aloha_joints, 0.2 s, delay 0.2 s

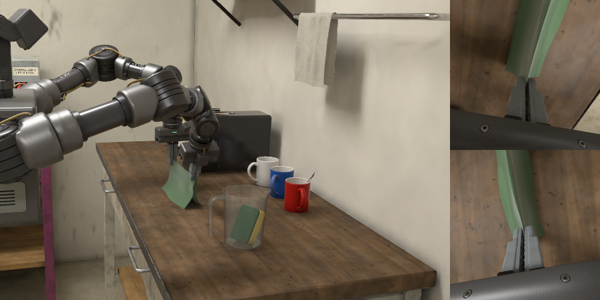R joints 109 -9 -117 63 -41 36 84, 590 140 104, -2 44 -90, 99 10 2, 3. L joints 118 37 -122 91 -74 21 -124, 570 344 101, 2 0 -100, -100 -9 -2, 3. Torso joints 704. Camera 141 -1479 575, 31 92 -22, 95 -31 3
[2.063, 0.646, -2.135, 1.583, -1.294, 0.366, -2.164, 0.02, 1.905, -0.165, -2.037, 1.095, -0.717, 0.621, 1.461, 0.02, 0.704]

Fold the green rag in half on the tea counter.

[2.132, 0.739, -2.090, 1.801, -1.285, 0.231, -2.032, 0.00, 1.981, -0.101, -1.999, 1.326, -0.686, 0.419, 1.536, 0.03, 0.705]
